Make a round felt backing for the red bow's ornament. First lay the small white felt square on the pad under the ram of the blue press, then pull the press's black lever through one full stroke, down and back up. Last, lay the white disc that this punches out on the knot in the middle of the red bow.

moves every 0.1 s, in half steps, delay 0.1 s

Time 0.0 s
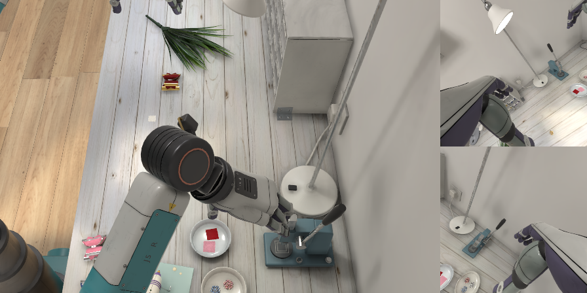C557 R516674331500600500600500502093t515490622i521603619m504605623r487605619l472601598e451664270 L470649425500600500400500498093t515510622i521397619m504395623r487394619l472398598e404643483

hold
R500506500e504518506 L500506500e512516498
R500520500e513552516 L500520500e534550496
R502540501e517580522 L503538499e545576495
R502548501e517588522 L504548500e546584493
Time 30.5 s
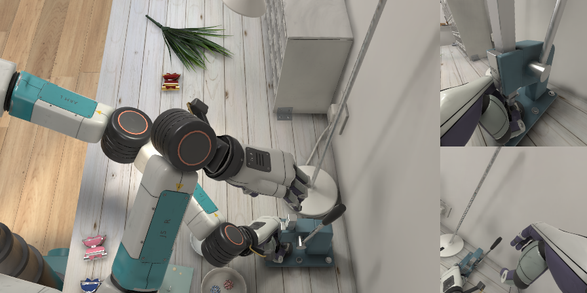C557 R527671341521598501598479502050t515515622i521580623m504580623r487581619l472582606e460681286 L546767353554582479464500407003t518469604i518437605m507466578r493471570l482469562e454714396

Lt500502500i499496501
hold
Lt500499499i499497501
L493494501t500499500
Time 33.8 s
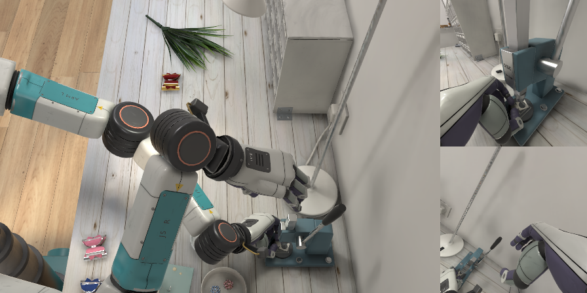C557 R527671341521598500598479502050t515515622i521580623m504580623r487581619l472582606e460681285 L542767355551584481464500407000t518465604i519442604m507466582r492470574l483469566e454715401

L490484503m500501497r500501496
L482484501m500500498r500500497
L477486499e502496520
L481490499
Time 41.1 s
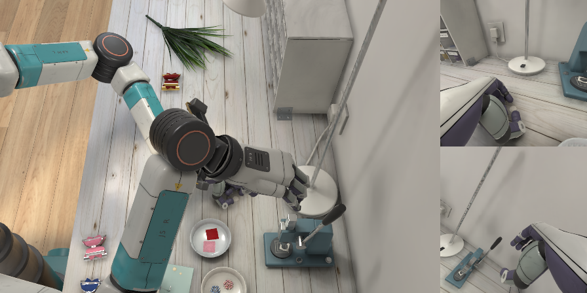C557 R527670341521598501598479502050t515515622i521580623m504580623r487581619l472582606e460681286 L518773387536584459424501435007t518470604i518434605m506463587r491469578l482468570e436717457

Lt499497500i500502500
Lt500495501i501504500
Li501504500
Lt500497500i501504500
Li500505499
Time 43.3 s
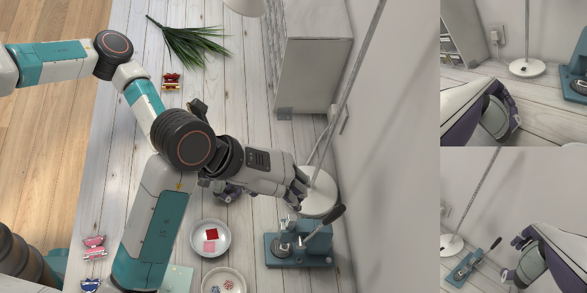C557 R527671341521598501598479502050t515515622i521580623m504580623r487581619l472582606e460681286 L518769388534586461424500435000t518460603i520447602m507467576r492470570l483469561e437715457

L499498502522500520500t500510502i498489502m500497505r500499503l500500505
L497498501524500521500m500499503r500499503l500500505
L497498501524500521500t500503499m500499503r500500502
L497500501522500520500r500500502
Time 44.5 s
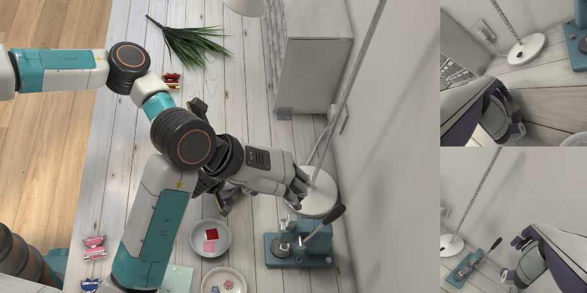C557 R527670341521598501598479502050t515515622i521580623m504580623r487581619l472582606e460681286 L516772390500600500424500434009t517473604i518432605m507464586r492468578l482468570e450709440

hold
hold
hold
Lt500496500i500504500
Lt500495500
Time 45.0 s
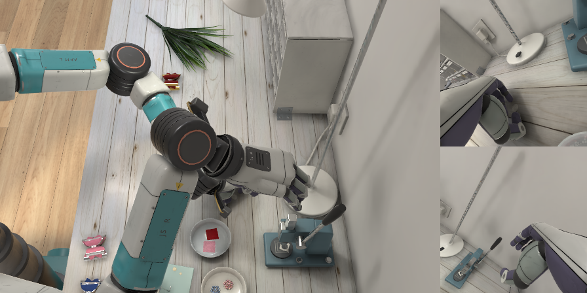C557 R527670341521598501598479502050t515515622i521580623m504580623r487581619l472582606e460681286 L516773390500600500424500435009t517473604i518432605m507464586r492468578l482468570e450709440

Li500504500
L497502501i500504500
Lt500498500i500504499
Li500504499
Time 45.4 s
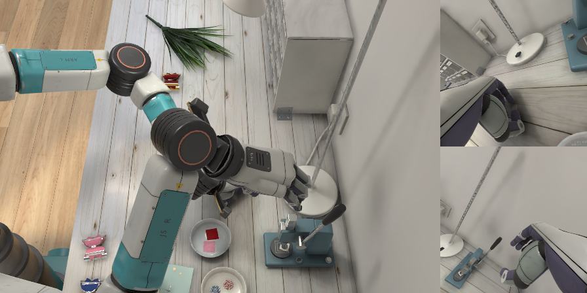C557 R527670341521598501598479502050t515515622i521580623m504580623r487581619l472582606e460681286 L516773390500600500424500435002t517468604i518437604m507464586r492468578l482468570e450709440

Lt500497500i500504499
L500500500t500497500i500504500
Lt500497500i500504500
Li500500501
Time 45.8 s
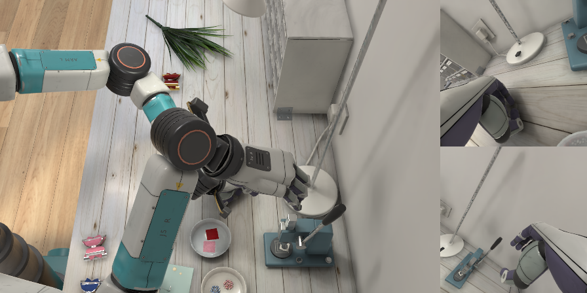C557 R527670341521598501598479502050t515515622i521580623m504580623r487581619l472582606e460681286 L516773390500600500424500435000t517465604i519442603m507464586r492468578l482468570e450709440

Lt501499499i501502499m500500499r500501498
Lt501497498i501503498m500502496r500501496l501501497
R498498499 L498498499l501501496
L500492500t500496497i500505497m500502496r500501496l502501496
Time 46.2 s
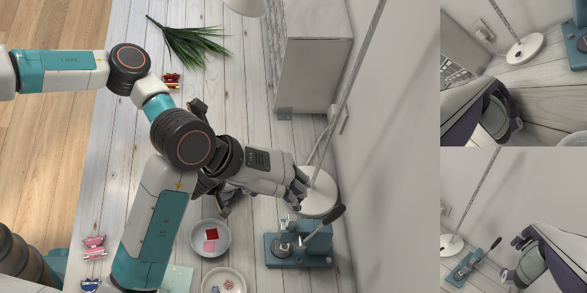C557 R527670341521598501598479502050t515515622i521580623m504580623r487581619l472582606e459681286 L516773390500600500424500435000t518464604i519442604m507465584r492469576l482469568e450709440

L501486503t500497498i500504498m500502496r500501496l501501496
L501482503t500498498m500501496r500501496l501500497
L500480500t500498499r500501496
L500480500m500500498r500500497
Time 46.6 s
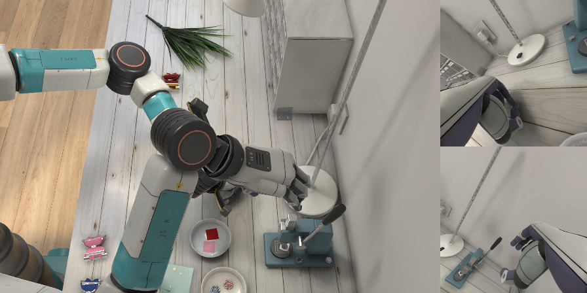C557 R527670341521598501598479502050t515515622i521580623m504580623r487581619l472582606e460681286 L516771390500600500424500435000t518464604i519442604m507467580r492470572l483470564e450708441

L500484500
L499492497
hold
hold
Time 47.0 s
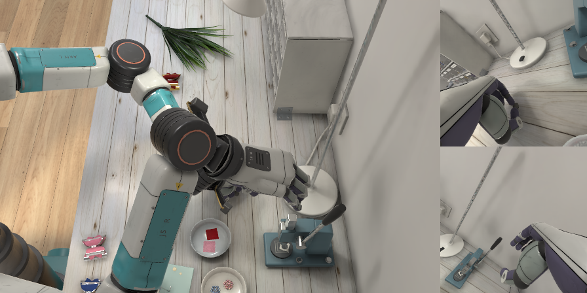C557 R527670341521598501598479502050t515515622i521580623m504580623r487581619l472582606e460681286 L516768390500600500424500435000t518464605i519442604m507467578r492470571l483469562e450707441

L491490516
L482480534
L474472554500502500500e477478557
R497498501 L463470569500506500500e463474576
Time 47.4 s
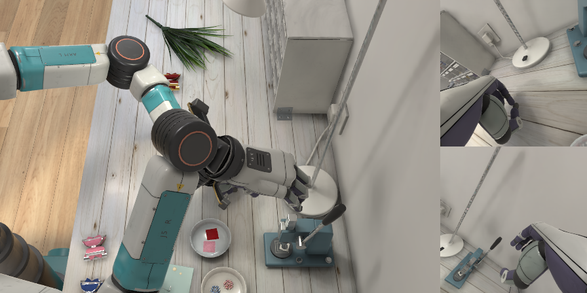C557 R527671341521598501598479502050t515515622i521580623m504580623r487581619l472582606e460681286 L514765395500600500424500435000t518464605i519442604m507467578r492470571l483469562e447705448

L458476582500510500500e450474585
L456486586500516500500
L455494590499520502500
L454498591499522502500
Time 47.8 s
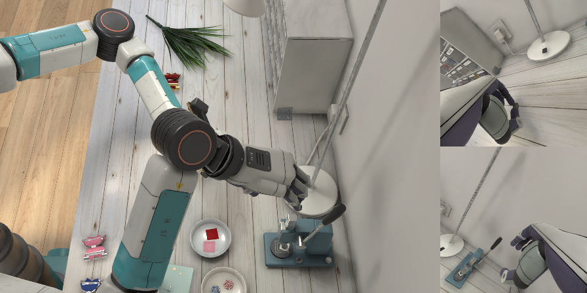C557 R527671341521598501598479502050t515515622i521580623m504580623r487581619l472582606e460681286 L505761413500600500418500442000t518464605i519442604m507467578r492470571l483469562e434700468

L454498591500522500500
L452500591500522500500
L452500591500522500500e406468561
L453498593500522500500
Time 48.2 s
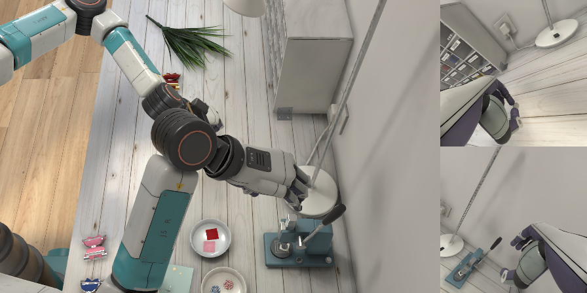C557 R527671341521598501598479502050t515515622i521580623m504580623r487581619l472582606e460681286 L496761431500600500411500455000t518464605i519442604m507467578r492470571l483469562e419697480

L453498593500522500500
L452500593499522502500
L454500591499522502500
L454498591500520500500t499497498r500500498
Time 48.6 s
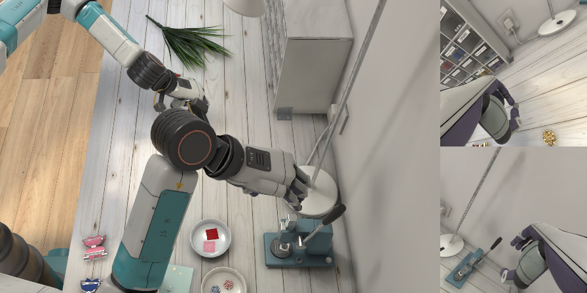C557 R527671341521598501598479502050t515515622i521580623m504580623r487581619l472582606e460681286 L486761451500600500404500471000t518464605i519442604m507467578r492470571l483469562e397689490

L454498591500520500500i501505497m500500499r500500497
L454500591500522500500m500500497r500500496l500500499
L456500586500518500500l500500498
L459500579500512500500m500500497r500501496
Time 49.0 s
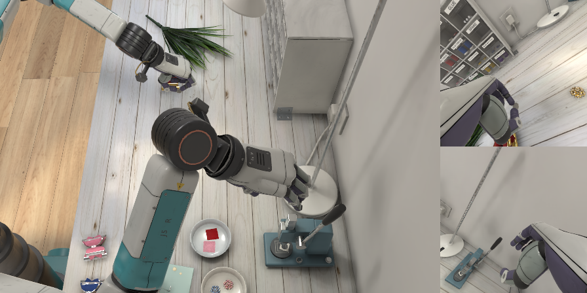C557 R527671341520598501598480502050t515515622i521580623m504580623r487581619l472582606e459681286 L475761473500600500401500489000t517464605i519442604m507467576r492470569l483469561e375682493

L464502572500508500500t500496497m500500497r499500496l501500499
L466504568t500497497
L471502555m500501499
L481500537t500498498i501504497m500500501r500500499l501500502e483500500
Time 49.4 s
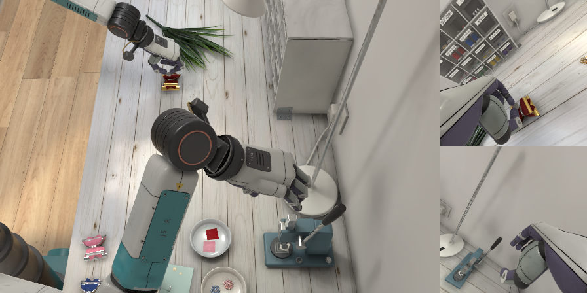C557 R527671341521598501598479502050t515515622i521580623m504580623r487581619l472582606e460681286 L468762487500600500400500494000t517464604i519442604m507467573r492471566l483469559e369679493

L491500518i501504498m500500503r500500501l501500503
Lm500500504r500500502
Lm500500503l501499503
L501500498
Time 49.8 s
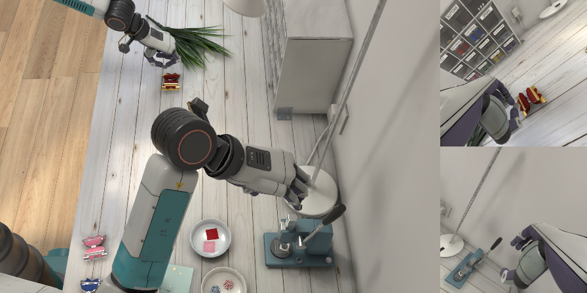C557 R527671341521598501598479502050t515515622i521580623m504580623r487581619l472582606e460681286 L465762493500600500400500494000t517464604i519442604m507467576r492471568l483470561e367679493

L502500496
L507504488
L513510479
L516514476
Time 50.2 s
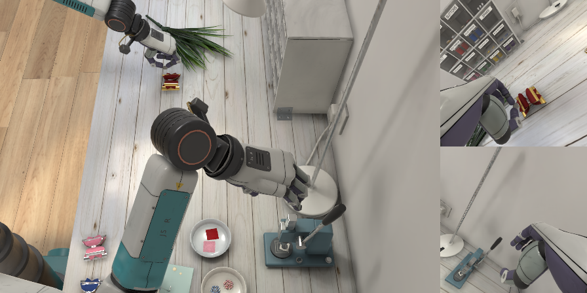C557 R527670341521598501598479502050t515515622i521580623m504580623r487581619l472582606e460681286 L466763491500600500400500494000t517464604i519442604m507467577r492470570l483469562e369680493

L516512476
L509512484
L503512493
L501510498
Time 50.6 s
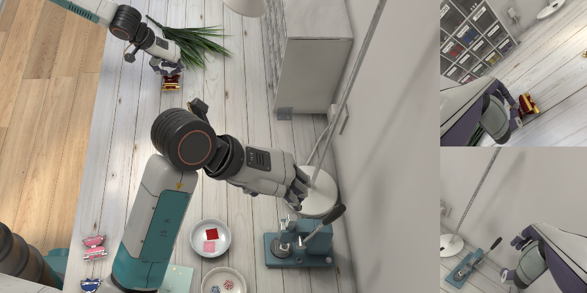C557 R527671341521598501598479502050t515515622i521580623m504580623r487581619l472582606e460681286 L469766487500600500400500494000t517464604i519442604m507467577r492470570l483469562e372681493

L498510499
hold
R501500498 L503502499500502500500
hold
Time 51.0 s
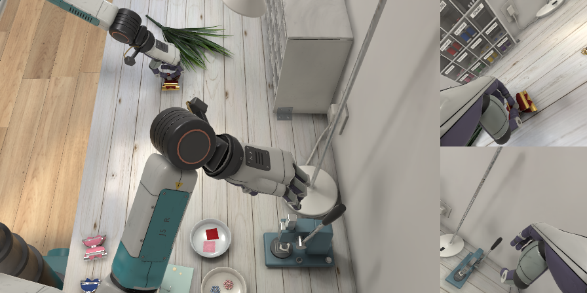C557 R527671341521598501598479502050t515515622i521580623m504580623r487581619l472582606e460681286 L469768487500600500400500494000t517464604i519442604m507467577r492470570l483469562e373681493

hold
hold
L498502499
Lt500499499i500503498m500500501r499500500l500500501
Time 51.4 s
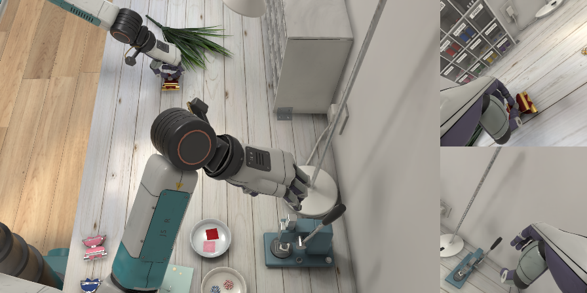C557 R527671341521598501598479502050t515515622i521580623m504580623r487581619l472582606e460681286 L469768487500600500400500494000t517464604i519442604m507467577r492470570l483469562e373681493

Li500501499r499500500
Lt500501500i500499500m500500499r500500499l501500500
Lm500500499r501500500l501500500
L499500502t500502500i500499500
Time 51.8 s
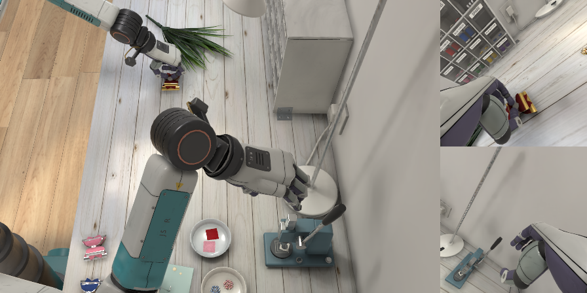C557 R527671341521598501598479502050t515515622i521580623m504580623r487581619l472582606e460681286 L469768487500600500400500494000t517464604i519441604m507467577r492470570l483469562e373682493

Li500498500
Lt500504502i500497501
Lt500504502
Lt500504501
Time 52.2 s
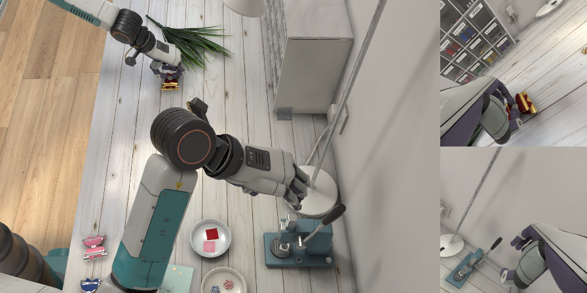C557 R527671341521598501598479502050t515515622i521580623m504580623r487581619l472582606e460681286 L469768487500600500400500494000t517467604i519439605m507467577r493470570l483469562e373682493

hold
Lt500502499
R498498499
Lt500499500i500499500m500499503r499500502l500500502
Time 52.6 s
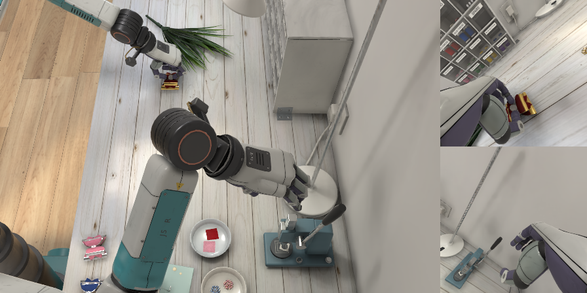C557 R527670341521598500598479502050t515515622i521580623m504580623r487581619l472582606e459681286 L469768487500600500400500494002t517470604i519438605m507467577r493470570l483469562e373682493

R502500501 L500500500t500497500i499499500m499498506r499499503l500499506
Lm499498508r499500504
Lr500499503l500499505
Lm500499503r500499503
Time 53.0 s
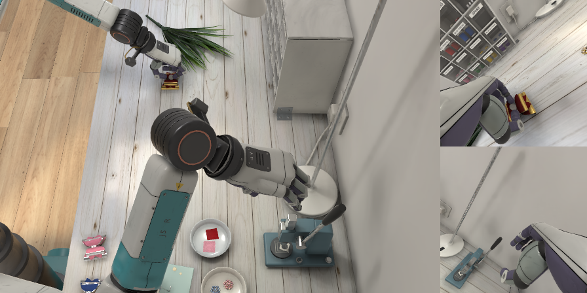C557 R527671341521598501598479502050t515515622i521580623m504580623r487581619l472582606e460681286 L469768487500600500400500494001t517468604i518437605m506466582r492470574l483469566e373682493

L500492500m500499502
L498482499t500501500l500499502
L497476501t500504500i499497500l500499502
L495474507t500508500i499493500m500499501r500500501
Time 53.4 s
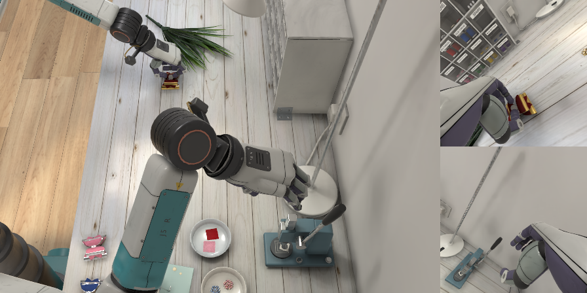C557 R527671341521598501598479502050t515515622i521580623m504580623r487581619l472582606e460681286 L469767487500600500400500494001t517467604i518437605m506465586r492469577l482468569e372681493

L486466518
L475454529
L470448537
L469446539
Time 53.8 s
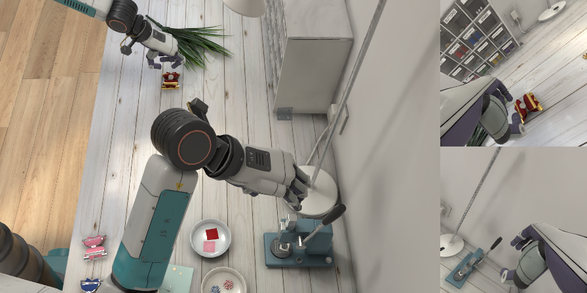C557 R527671341521598501598479502050t515515622i521580623m504580623r487581619l472582606e460681286 L466759491500600500400500494012t517474604i517430605m506464587r492469578l482468570e367678493

L473452534
L479464526
L488480514
L495492507
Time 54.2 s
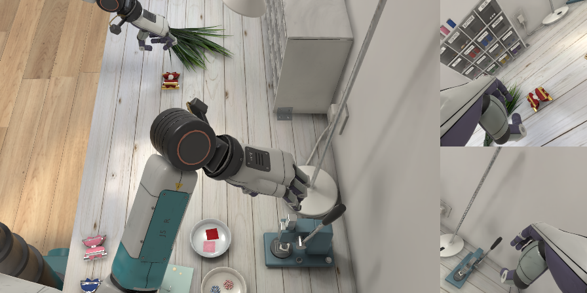C557 R527671341521598501598479502050t515515622i521580623m504580623r487581619l472582606e460681286 L460749498500600500400500494013t517475604i517430605m506464587r492469578l482468570e359675492

hold
hold
hold
R500498500 L498500499
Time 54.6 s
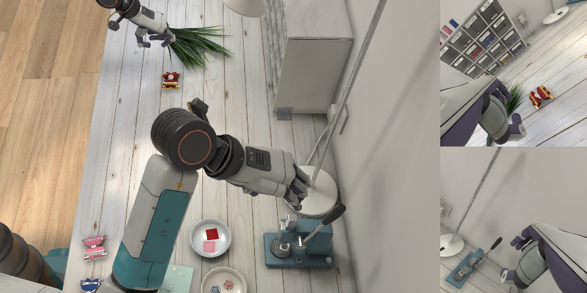C557 R527671341521598501598479502050t515515622i521580623m504580623r487581619l472582606e460681286 L459748499500600500400500494013t517475604i517430605m506464587r492469578l482468570e358675491

R501500498 L504502495t500498500i500502500
L509512484509500499500t500495500i501505500
L514522471519500501500
R501500498 L518530460525500502500t500498499i500502499m500500499r500500498
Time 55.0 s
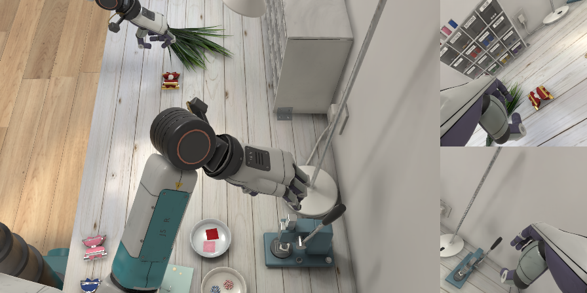C557 R527670341521598500598479502050t515515622i521580623m504580623r487581619l472582606e460681286 L460749498500600503400500494010t517473604i518432605m506464587r492469578l482468570e359675492

L523534455527502502500t500501500i500501500m499500500r500500499
R499498502 L521536454528502501500t500501500m500500501
R499498502 L519534458528500501500t500500499i500503499m500501499r500501499l501500500
L518532466522500500500t500499500i500501500m501500500r499500500l500500501
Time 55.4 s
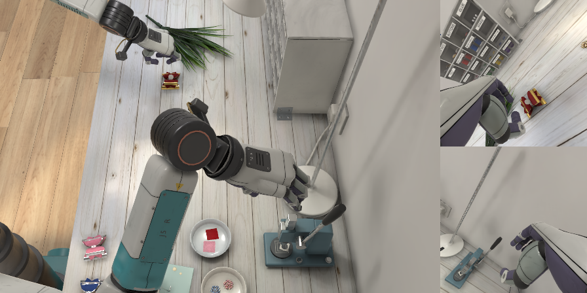C557 R527671341521598501598479502050t515515622i521580623m504580623r487581619l472582606e460681286 L465757489498598522400500495007t517471604i518435605m506464587r492468578l482468570e367678493

L513530477515500500500i500501499
L506528490509500499500t500499501i500499500m500499501
L499524497
L498512499
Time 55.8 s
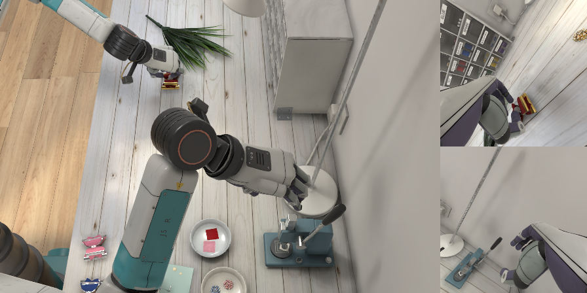C557 R527670341521598501598479502050t515515622i521580623m504580623r487581619l472582606e460681286 L468763484498594534400500495005t517470604i518436605m507464586r491468578l481468570e375682493

hold
hold
L499500502
L503502508
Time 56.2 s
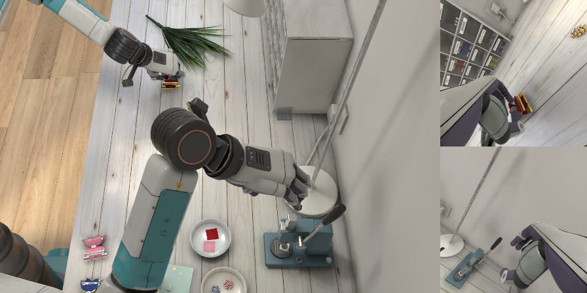C557 R527670341521598501598479502050t515515622i521580623m504580623r487581619l472582606e460681286 L468765484499594534400500495005t517470604i518435605m506463587r491468578l481468571e375682493

L510504513
L512506513
L508506512
L503504510
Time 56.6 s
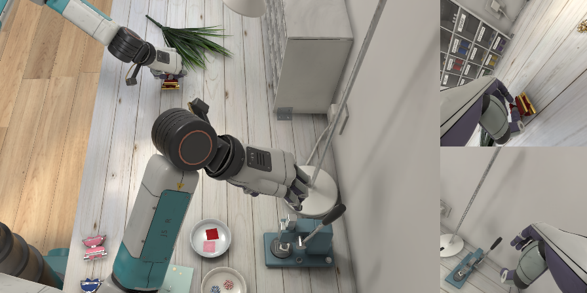C557 R527670341521598500598479502050t515515622i521580623m504580623r487581619l472582606e459681286 L470767487499594534400500495005t517470604i518435605m506463587r491468578l481468571e377683493

R500500500 L502506505
R502500501 L500508504
L499506504
hold
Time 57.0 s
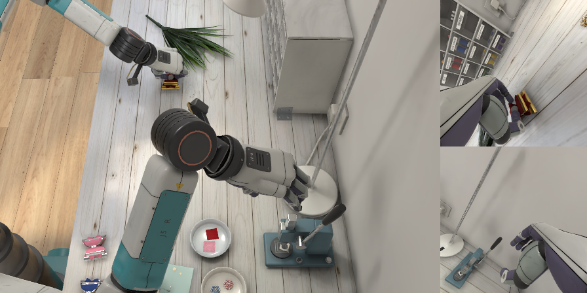C557 R527670341521598501598479502050t515515622i521580623m504580623r487581619l472582606e460681286 L470768488499594534400500495005t517470604i518435605m506463587r491468578l481468571e377683493

hold
L500500500
hold
hold
